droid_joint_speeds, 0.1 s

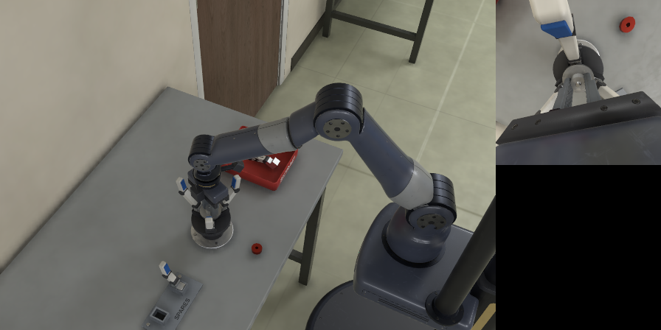R joints -19 48 68 0 64 -49, 571 176 117, 0 -1 -100, -93 38 0, 23. Torso joints 542. Camera 91 885 1315, 29 -57 -77, -89 -46 0

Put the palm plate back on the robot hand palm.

[0.00, 0.03, 0.02, 0.00, -0.04, 0.00, 0.99, 0.000]
